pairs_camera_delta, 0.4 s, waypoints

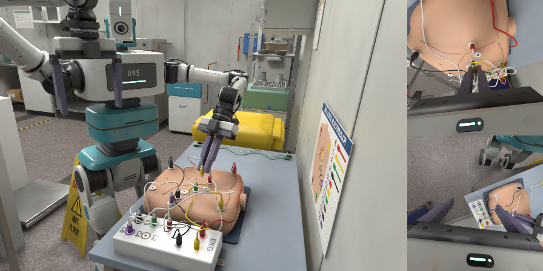R -287 -77 676, -3 94 34, 74 -21 65, 128. L 1 108 855, -33 94 -13, 83 22 -52, 14. Base. Camera 538, 3 -94 -34

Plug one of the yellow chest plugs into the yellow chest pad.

R: position x=+0 y=+0 z=+0 | L: position x=+16 y=+26 z=+6 rotation rx=-2.4 ry=-2.6 rz=+0.7 grip=-14 | base forward=+0 left=+0 turn_left=+0.0
